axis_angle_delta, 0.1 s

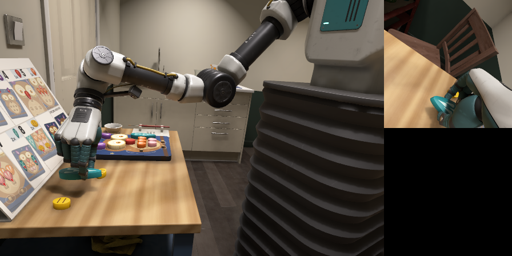R 555 -194 52, 1 0 -100, 41 91 0, 11, tips 15 29 125, 15 66 125, 7 44 70, -10 40 62, -21 40 56. Base. Camera 595 309 305, -49 -83 -28, -87 48 9

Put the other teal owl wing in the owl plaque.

position: -3.5 -2.6 1.2; rotation: 0.11 0.11 0.99 0.5; gripper: 0.0; thumb: 0.1 0.8 -0.2; index: 0.1 -0.8 -0.2; middle: 0.0 0.0 -0.3; ring: 0.0 0.0 -0.3; little: 0.0 0.0 -0.2
base: 0.0 0.0 0.0
